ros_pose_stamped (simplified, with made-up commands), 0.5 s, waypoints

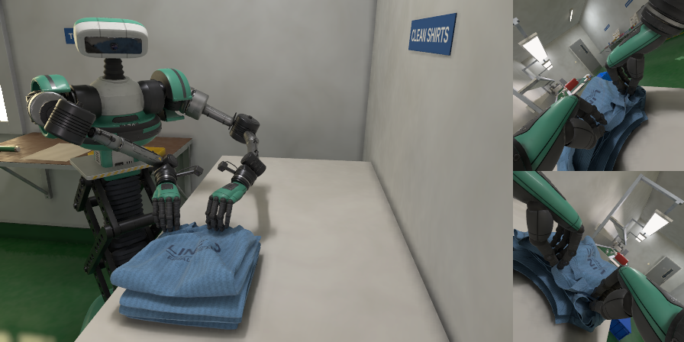R 454 -36 75, 38 -21 -90, 80 -41 44, 0, tips 16 38 126, 22 53 126, 3 52 127, -13 48 122, -28 50 109. L 526 54 78, 9 -37 -93, -24 90 -38, 0, tips 17 -47 122, 25 -56 126, 3 -53 124, -13 -49 122, -28 -51 109. Base. Camera 1367 -512 589, -72 62 -32, 65 76 0
right_pose: {position: {x: 0.4543, y: -0.0361, z: 0.0748}, orientation: {x: 0.833, y: 0.506, z: 0.113, w: 0.193}}
right_gripper: {position: 0.0000}
right_thumb: {thumb_x: 0.0160, thumb_y: 0.0378, thumb_z: 0.1257}
right_index: {index_x: 0.0220, index_y: 0.0534, index_z: 0.1264}
right_middle: {middle_x: 0.0035, middle_y: 0.0521, middle_z: 0.1270}
right_ring: {ring_x: -0.0126, ring_y: 0.0484, ring_z: 0.1221}
right_little: {little_x: -0.0277, little_y: 0.0499, little_z: 0.1094}
left_pose: {position: {x: 0.5264, y: 0.0543, z: 0.0785}, orientation: {x: -0.126, y: 0.973, z: -0.191, w: 0.023}}
left_gripper: {position: 0.0000}
left_thumb: {thumb_x: 0.0165, thumb_y: -0.0470, thumb_z: 0.1217}
left_index: {index_x: 0.0251, index_y: -0.0561, index_z: 0.1260}
left_middle: {middle_x: 0.0032, middle_y: -0.0531, middle_z: 0.1242}
left_ring: {ring_x: -0.0127, ring_y: -0.0489, ring_z: 0.1216}
left_little: {little_x: -0.0277, little_y: -0.0506, little_z: 0.1092}
base: {forward: 0.0000, left: 0.0000, turn_left: 0.000}

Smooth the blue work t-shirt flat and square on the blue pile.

right_pose: {position: {x: 0.4500, y: -0.0334, z: 0.0755}, orientation: {x: 0.833, y: 0.506, z: 0.113, w: 0.193}}
right_gripper: {position: 0.0337}
right_thumb: {thumb_x: 0.0150, thumb_y: 0.0220, thumb_z: 0.1243}
right_index: {index_x: 0.0210, index_y: 0.0704, index_z: 0.1249}
right_middle: {middle_x: 0.0037, middle_y: 0.0715, middle_z: 0.1247}
right_ring: {ring_x: -0.0124, ring_y: 0.0701, ring_z: 0.1213}
right_little: {little_x: -0.0281, little_y: 0.0715, little_z: 0.1095}
left_pose: {position: {x: 0.5264, y: 0.0544, z: 0.0785}, orientation: {x: -0.127, y: 0.973, z: -0.190, w: 0.023}}
left_thumb: {thumb_x: 0.0192, thumb_y: -0.0724, thumb_z: 0.1075}
left_index: {index_x: 0.0194, index_y: -0.0360, index_z: 0.1169}
left_middle: {middle_x: 0.0043, middle_y: -0.0451, middle_z: 0.1202}
left_ring: {ring_x: -0.0127, ring_y: -0.0495, ring_z: 0.1214}
left_little: {little_x: -0.0276, little_y: -0.0510, little_z: 0.1092}
base: {forward: -0.0001, left: 0.0001, turn_left: 0.000}
